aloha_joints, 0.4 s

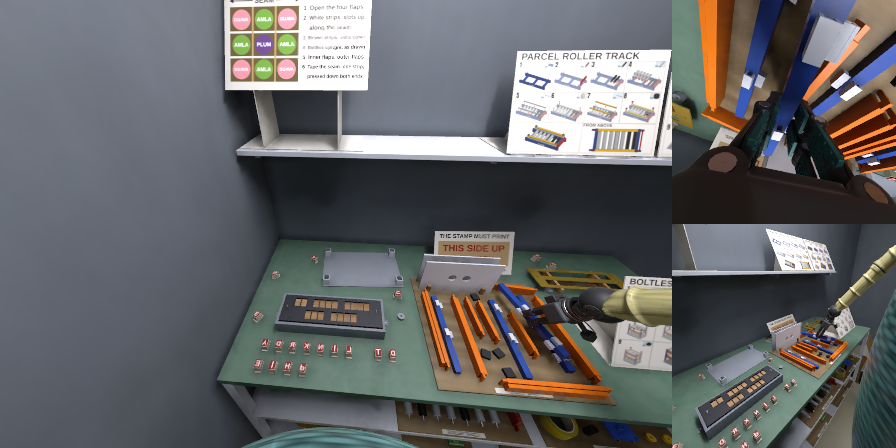R joints 146 59 -12 107 -90 -14 18, 642 -629 97, 42 3 -91, -21 97 -6, 20. Torso joints 791. Base. Camera 138 1 806, 81 8 -58, 10 -100 0
[2.547, 1.029, -0.217, 1.873, -1.563, -0.240, 0.319, 0.18, 0.791, 0.000, 0.000, 0.000]

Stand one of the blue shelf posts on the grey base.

[2.604, 1.023, -0.154, 1.963, -1.498, -0.360, -0.277, 0.07, 0.790, 0.000, 0.000, 0.000]
